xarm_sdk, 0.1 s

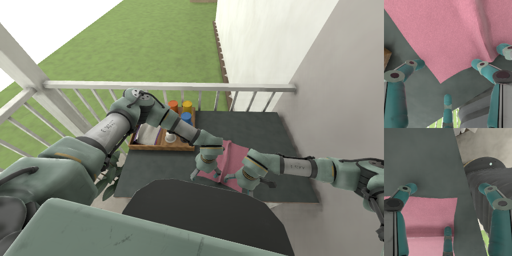R 338 -168 25, -1 -6 -100, -76 65 -3, 132, tips 0 -74 147, 64 37 147, -64 37 147. L 372 15 33, 1 6 -100, -18 -98 -6, 102, tips 0 59 147, 51 -29 147, -51 -29 147. Base. Head 12 52. Camera 97 14 706, 61 12 -79, 20 -98 0
right.set_servo_cartesian([338.4, -167.7, 25.0, -178.4, -3.1, -130.7])
right.set_gripper_position(789)
right.move_thumb(0.0, -74.2, 146.9)
right.move_index(64.0, 36.9, 147.2)
right.move_middle(-64.0, 36.7, 146.7)
left.set_servo_cartesian([372.0, 14.8, 33.5, -176.6, 0.0, -10.7])
left.set_gripper_position(609)
left.move_thumb(0.0, 59.5, 147.2)
left.move_index(50.7, -29.3, 146.8)
left.move_middle(-50.8, -29.5, 146.9)
base.move(0.0, 0.0, 0.0)
head.move(11.5, 51.6)

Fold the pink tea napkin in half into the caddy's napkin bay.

right.set_servo_cartesian([339.3, -168.0, 41.2, -178.3, -3.2, -130.7])
right.set_gripper_position(694)
right.move_thumb(0.0, -66.5, 146.9)
right.move_index(55.4, 32.1, 147.1)
right.move_middle(-53.9, 30.9, 146.6)
left.set_servo_cartesian([381.5, 15.2, 52.4, -176.7, -0.8, -12.1])
left.set_gripper_position(509)
left.move_thumb(0.0, 53.7, 146.8)
left.move_index(40.9, -23.4, 146.8)
left.move_middle(-41.0, -23.6, 146.9)
base.move(0.0, -0.1, 0.0)
head.move(11.6, 51.6)
